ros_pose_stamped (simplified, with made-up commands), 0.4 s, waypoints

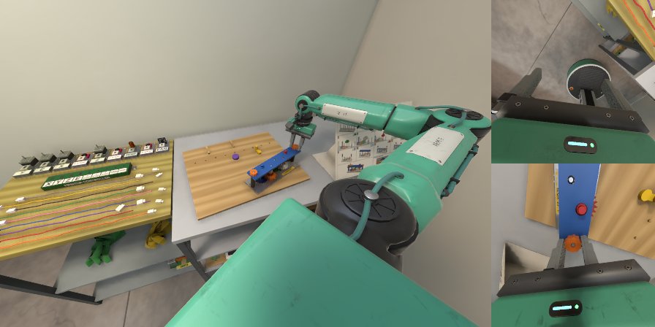R 364 -651 115, 0 0 -100, 99 13 0, 29. L 534 298 267, 0 0 -100, 0 -100 0, 110. Base. Head -46 44. Camera 111 -61 583, 50 -51 -70, -72 -70 0
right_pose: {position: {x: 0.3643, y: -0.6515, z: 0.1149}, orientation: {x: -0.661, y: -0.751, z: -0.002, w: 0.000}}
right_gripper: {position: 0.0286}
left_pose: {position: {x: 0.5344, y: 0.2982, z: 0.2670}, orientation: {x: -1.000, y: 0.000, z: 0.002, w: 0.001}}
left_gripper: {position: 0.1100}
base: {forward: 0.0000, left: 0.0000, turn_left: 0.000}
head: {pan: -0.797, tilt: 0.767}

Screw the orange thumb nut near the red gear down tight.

right_pose: {position: {x: 0.3638, y: -0.6510, z: 0.1145}, orientation: {x: -0.925, y: -0.379, z: -0.001, w: 0.000}}
right_gripper: {position: 0.0000}
left_pose: {position: {x: 0.5342, y: 0.2986, z: 0.2670}, orientation: {x: -1.000, y: 0.000, z: 0.001, w: 0.000}}
